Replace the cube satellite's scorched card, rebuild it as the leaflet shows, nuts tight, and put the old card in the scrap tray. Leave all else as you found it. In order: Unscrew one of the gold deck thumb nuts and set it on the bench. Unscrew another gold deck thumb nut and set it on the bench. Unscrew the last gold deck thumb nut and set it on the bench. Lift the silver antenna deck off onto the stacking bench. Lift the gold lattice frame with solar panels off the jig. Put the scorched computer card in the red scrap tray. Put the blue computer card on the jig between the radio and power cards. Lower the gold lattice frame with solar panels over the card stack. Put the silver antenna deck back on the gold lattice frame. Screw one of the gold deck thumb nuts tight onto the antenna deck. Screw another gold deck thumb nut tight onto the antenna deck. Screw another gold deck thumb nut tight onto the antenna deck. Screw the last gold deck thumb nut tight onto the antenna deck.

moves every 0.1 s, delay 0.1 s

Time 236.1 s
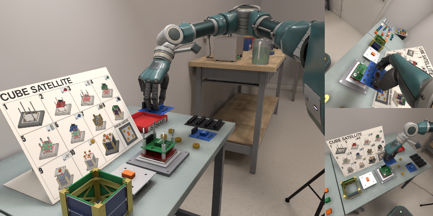C518 R497558446500600500451500413024t515527624i524567625m507567625r490543556l478541551e579496503

R488508554501504500500e506511504
R488510554501505500500e502511503
R488511554501505500500e498509501
R488512553501505500500e495510500
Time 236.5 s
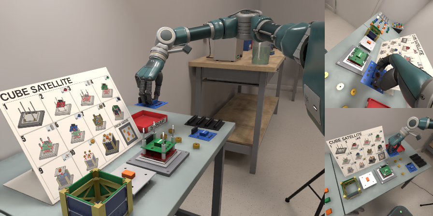C518 R492561468500600500446500416024t515527624i524567625m507567625r490543556l478541551e582500505

R489514552501504500500e491512499
R489516552501504500500e487511497
R489520551501504500500
R489523549501505500500
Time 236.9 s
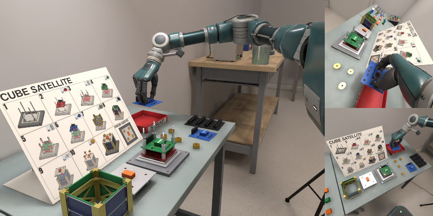C518 R487567490500600500441500419024t515527624i524567625m507567625r490543556l478541551e579504504

R490528544501504500500
R492533537501504500500
R495534525
R498529512501502501500
